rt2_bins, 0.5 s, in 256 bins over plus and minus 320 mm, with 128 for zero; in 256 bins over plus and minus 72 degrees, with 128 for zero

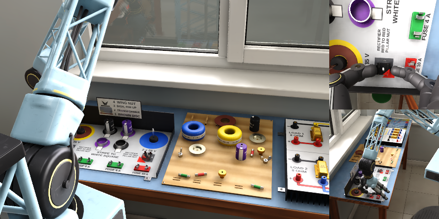R 501 384 14, 4 -13 -99, -96 -28 0, 28, tips 0 -27 157, 30 124 157, 0 24 160, -30 123 158. Base. Camera -294 -512 841, 73 44 -52, 49 -87 -4

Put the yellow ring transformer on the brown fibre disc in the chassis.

0 139 109 151 129 128 106 152 128 122 133 128 128 128 128 135 133 128 129 128 128 128 128
